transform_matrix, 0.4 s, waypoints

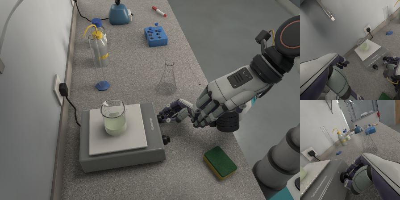R 548 -115 55, 88 3 -48, -1 -100 -8, 14, tips 15 33 121, 21 67 123, 4 59 122, -13 58 119, -27 60 108. L 474 62 291, 0 0 -100, -100 0 0, 93, tips 15 10 122, 21 -103 119, 4 -105 123, -13 -106 119, -28 -102 98. Camera 691 364 705, -12 -66 -75, -99 17 1
right matrix: 0.479 -0.007 0.878 0.548 -0.075 -0.997 0.033 -0.115 0.874 -0.081 -0.478 0.055; gripper: 0.014; thumb: 0.015 0.033 0.121; index: 0.021 0.067 0.123; middle: 0.004 0.059 0.122; ring: -0.013 0.058 0.119; little: -0.027 0.060 0.108
left matrix: 0.000 -1.000 -0.001 0.474 -1.000 0.000 0.000 0.062 0.000 0.001 -1.000 0.291; gripper: 0.093; thumb: 0.015 0.010 0.122; index: 0.021 -0.103 0.119; middle: 0.004 -0.105 0.123; ring: -0.013 -0.106 0.119; little: -0.028 -0.102 0.098

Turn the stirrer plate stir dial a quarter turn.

right matrix: 0.470 -0.057 0.881 0.549 -0.351 -0.927 0.128 -0.117 0.810 -0.369 -0.456 0.055; gripper: 0.000; thumb: 0.017 0.041 0.119; index: 0.021 0.061 0.122; middle: 0.004 0.057 0.122; ring: -0.013 0.057 0.120; little: -0.027 0.059 0.108
